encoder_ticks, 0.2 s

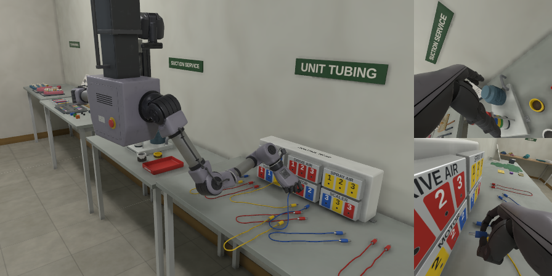R joints 14 24 88 -14 -88 108, 519 -538 62, 43 -3 -90, -23 -97 -8, 1, tips 15 34 108, 22 56 109, 5 45 63, -12 43 55, -28 40 51. L joints -2 81 132 36 -77 47, 469 483 299, 9 34 -94, -98 -12 -14, 96, tips 15 12 123, 26 -105 124, 5 -106 125, -16 -106 122, -40 -102 103. Torso joints 460. Base. Camera -691 -1159 730, 68 66 -31, 70 -71 1
2212,2316,3046,1892,1052,3281,1,15,34,108,22,56,109,5,45,63,-12,43,55,-28,40,51,2025,2968,3545,2461,1169,2578,96,15,12,123,26,-105,124,5,-106,125,-16,-106,122,-40,-102,103,460,0,0,2048

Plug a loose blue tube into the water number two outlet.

2236,2236,3084,1809,991,3273,0,18,45,104,21,47,104,5,45,63,-12,43,56,-27,40,51,2026,2967,3544,2462,1169,2576,96,15,12,123,26,-105,124,5,-106,125,-16,-106,122,-40,-102,103,460,0,0,2048
